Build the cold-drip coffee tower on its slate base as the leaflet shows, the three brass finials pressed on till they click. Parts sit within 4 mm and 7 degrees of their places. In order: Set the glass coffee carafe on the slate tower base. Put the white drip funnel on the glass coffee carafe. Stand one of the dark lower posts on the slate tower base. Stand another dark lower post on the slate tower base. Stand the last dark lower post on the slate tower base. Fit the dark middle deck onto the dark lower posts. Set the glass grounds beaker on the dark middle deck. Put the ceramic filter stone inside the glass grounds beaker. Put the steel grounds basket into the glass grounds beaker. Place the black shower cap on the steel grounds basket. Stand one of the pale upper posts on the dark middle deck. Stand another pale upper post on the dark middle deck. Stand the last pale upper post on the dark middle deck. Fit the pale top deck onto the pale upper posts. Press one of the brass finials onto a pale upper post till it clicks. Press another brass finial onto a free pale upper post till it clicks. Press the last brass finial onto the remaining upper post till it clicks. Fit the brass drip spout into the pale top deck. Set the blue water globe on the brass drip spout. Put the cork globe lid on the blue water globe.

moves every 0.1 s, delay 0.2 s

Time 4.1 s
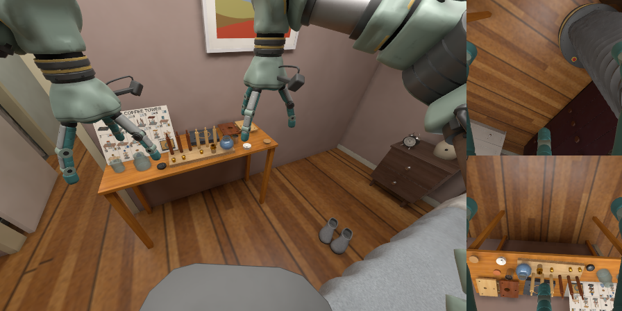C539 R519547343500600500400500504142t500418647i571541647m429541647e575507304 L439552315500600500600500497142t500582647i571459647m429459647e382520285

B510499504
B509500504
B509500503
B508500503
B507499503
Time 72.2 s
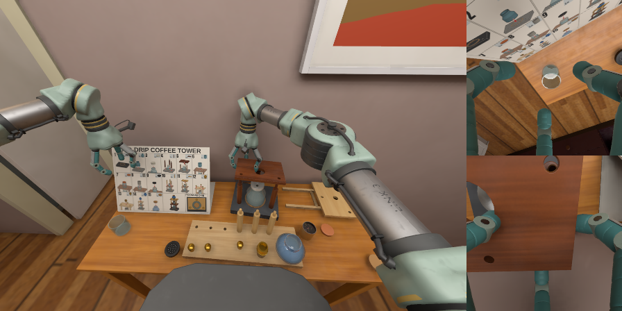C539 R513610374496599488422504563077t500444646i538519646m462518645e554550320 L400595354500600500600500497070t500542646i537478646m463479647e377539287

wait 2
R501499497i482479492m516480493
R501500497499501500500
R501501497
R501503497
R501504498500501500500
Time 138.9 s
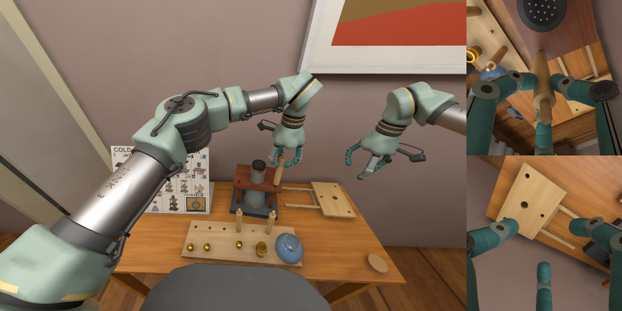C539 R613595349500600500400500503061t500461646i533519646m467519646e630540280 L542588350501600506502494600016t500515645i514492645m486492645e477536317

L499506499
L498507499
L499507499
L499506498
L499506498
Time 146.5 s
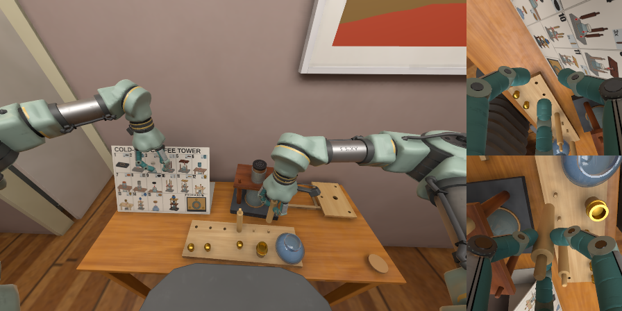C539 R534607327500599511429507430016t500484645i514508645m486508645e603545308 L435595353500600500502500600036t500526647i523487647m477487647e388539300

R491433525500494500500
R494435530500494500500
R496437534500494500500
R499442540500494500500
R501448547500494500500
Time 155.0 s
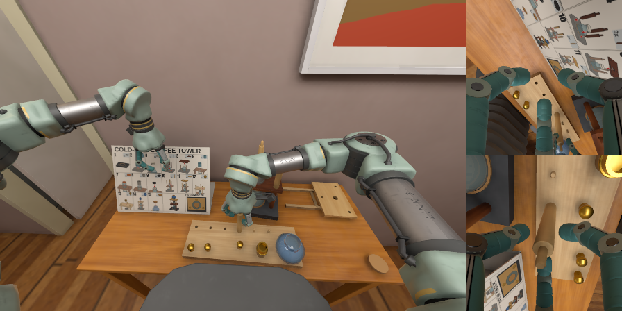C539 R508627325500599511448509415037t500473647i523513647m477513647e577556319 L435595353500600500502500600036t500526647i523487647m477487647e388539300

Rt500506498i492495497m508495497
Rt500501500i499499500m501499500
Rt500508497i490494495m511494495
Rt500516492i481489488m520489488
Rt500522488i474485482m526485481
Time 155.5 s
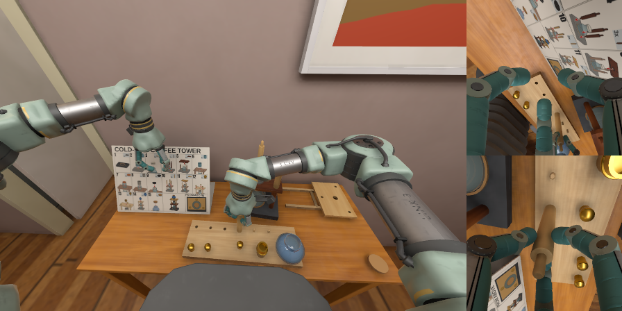C539 R508629325500599511448509415019t500482646i516509647m485508647e577558319 L435595353500600500502500600036t500526647i523487647m477487647e388539300

Rm525485482
Rt500520489i475486483
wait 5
R501494499
R501485499
R501471502
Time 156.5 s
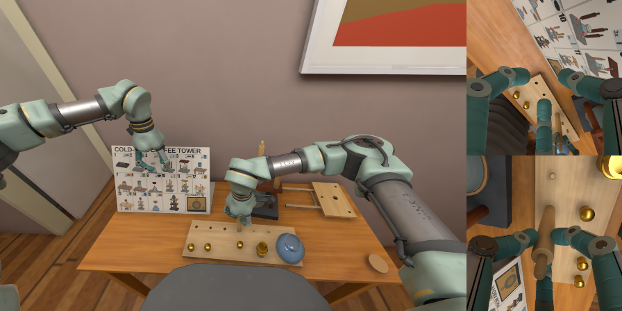C539 R508629325500599511448509415016t500484646i514508646m487508646e577558319 L435595353500600500502500600036t500526647i523487647m477487647e388539300

R501455507
R501443514
R501436522
R501434528
R501434534
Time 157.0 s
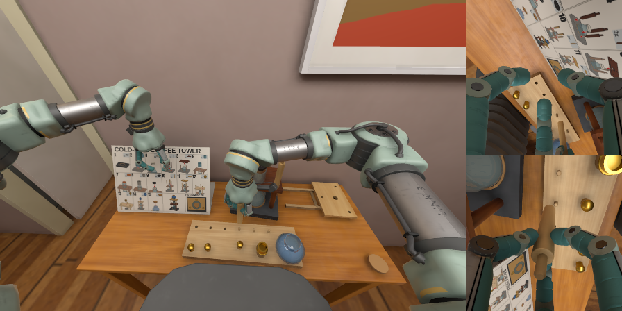C539 R508612329500599511448509415016t500484646i514508646m487508646e577546318 L435595353500600500502500600036t500526647i523487647m477487647e388539300

R501438538
R501444542
R502457544
R503472543
R503487537
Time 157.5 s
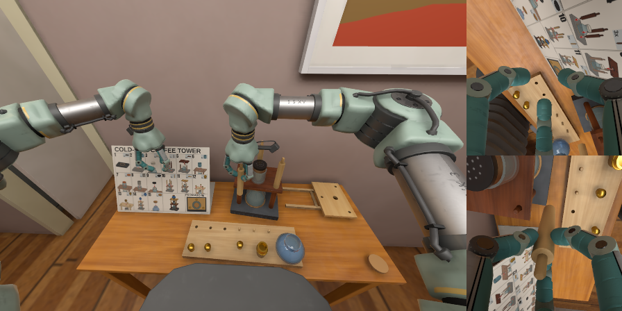C539 R508588345500599510448509415016t500484646i514508646m487508646e574530315 L435595353500600500502500600036t500526647i523487647m477487647e388539300

R503497527
R502501516
R502502506
hold
hold
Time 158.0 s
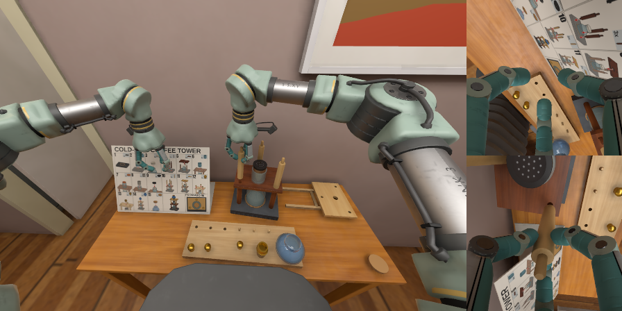C539 R508586356500599510448509415016t500484646i514508646m487508646e570529315 L435595353500600500502500600036t500526647i523487647m477487647e388539299

hold
hold
R501501499499500500500
R500503499
R500505498498500500500
R500505498
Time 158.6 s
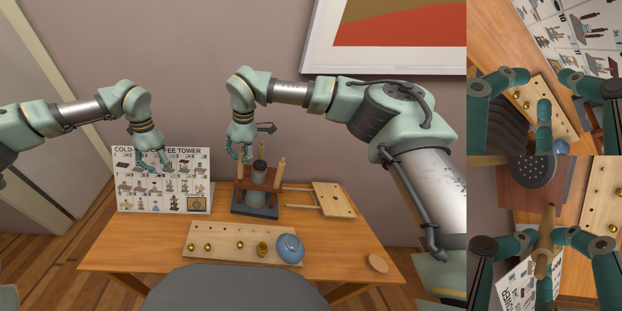C539 R508586356500599511448509415016t500484646i514508646m487508646e571529316 L435595353500600500502500600036t500526647i523487647m477487647e388539299

R501506498
R501506498
R501507498
R501506499
R501507499
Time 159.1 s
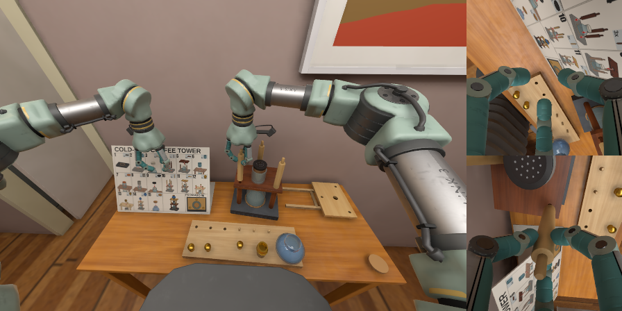C539 R508589356500600509448508415016t500484646i514508646m487508646e570531316 L435595353500600500502500600036t500526647i523487647m477487647e388539299

R501506499
R501506498
R501506498
R501506498
R501506499
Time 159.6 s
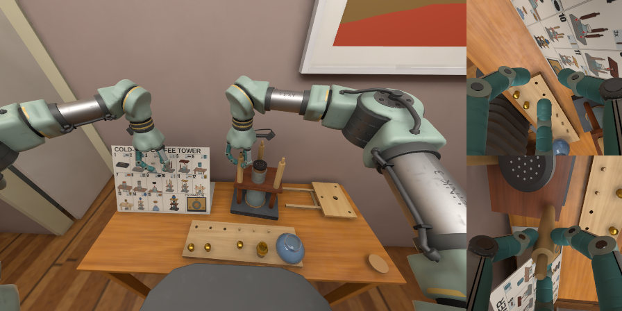C539 R508592356500600509448508415016t500484646i514508646m487508646e570533317 L435595353500600500502500600036t500526647i523487647m477487647e388539299

R501504499
R501499499
hold
hold
hold
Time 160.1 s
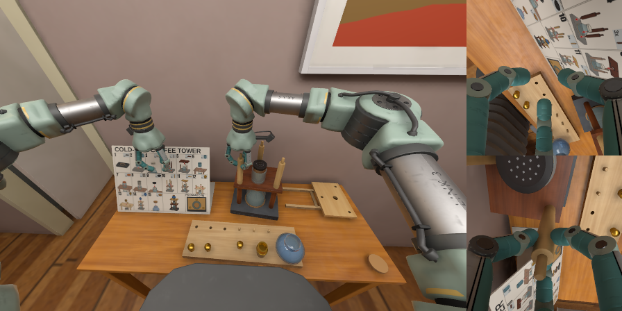C539 R508594356500600509448508415015t500484646i514508646m487508646e570534317 L435595353500600500502500600036t500526647i523487647m477487647e388539300

R501499498
hold
Rt500518490i477487485m523487484
Rt500508496i489494494m511494494
R502498499t500499500i500500501m500500501
R502497498t500498500i501501500m499501500
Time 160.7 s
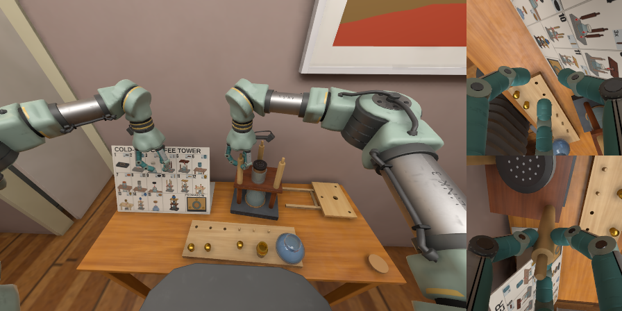C539 R508594356500600509448508415016t500484646i514508646m486508646e570534317 L435595353500600500502500600036t500526647i523487647m477487647e388539300

Rt500498500i502501500m498501500
R501492499t500497499i503502499m497502499
R501484499t500493500i506504500m493504500
R501475499
R501469498
R502466498
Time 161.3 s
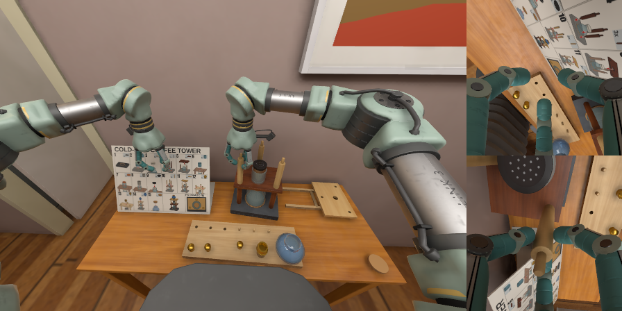C539 R508591356500600509448507415029t500477646i520511646m481511646e570531316 L435595353500600500502500600036t500526647i523487647m477487647e388539299

R505465498
R517467497
R534469496t500498500i502501500m498501500
R552479494499501500500t500489500i509505500m491505500
R564490494t500481500i516509500m484509500
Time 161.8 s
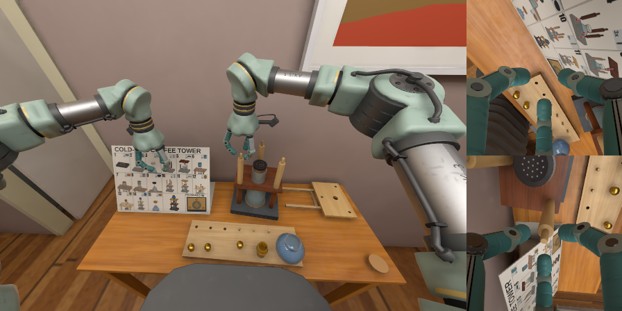C539 R511578355500600509448508415035t500474646i522513646m478513647e573523313 L435595353501600500502500600036t500526647i523487647m477487647e388539299

R569504495t500476500i521512500m479512500
R569516499499501500500t500474500i524513500m477513500
R566526506498501500500i517510500m483510500
R562534513
R558539518498501500500
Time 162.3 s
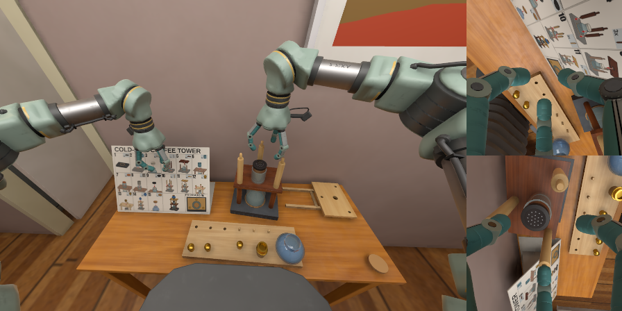C539 R535577355500600508447507415094t500444647i547527647m453527647e593524307 L435595353500600500502500600036t500526647i523487647m477487647e388539300

R556542519498501499500
R555544514
R555546507499501499500i501500500
R554547499499502500500
R553548493
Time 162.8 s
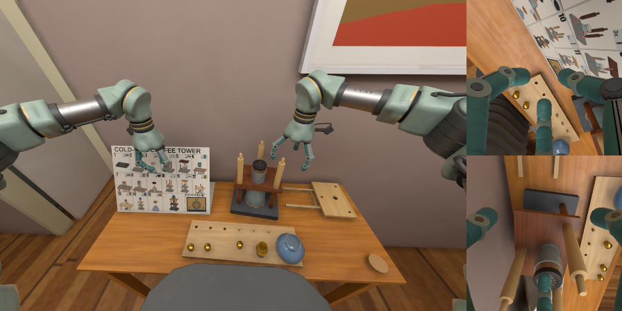C539 R559594361500600505446504416107t500438646i553531647m447531647e605535304 L435595353500600500502500600036t500526647i523487647m477487647e388539299

R553548488499501500500
R553548486499501500500
R553547485498501500500
R552547485
R552548485498501500500
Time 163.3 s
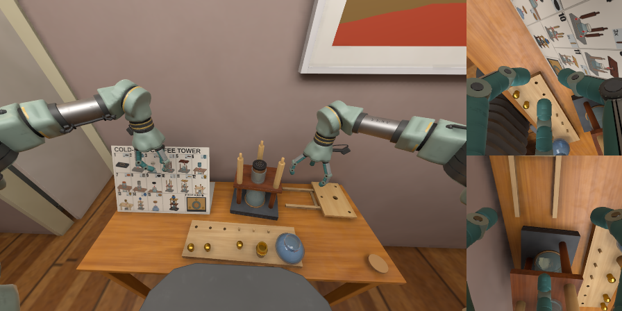C539 R578612359500600503445503417107t500438646i553531647m447531647e616545298 L434595353500600500502500600036t500526647i523487647m477487647e388539299

R552548485
R550548485499501500500
R548546485
R541543487
R533537489
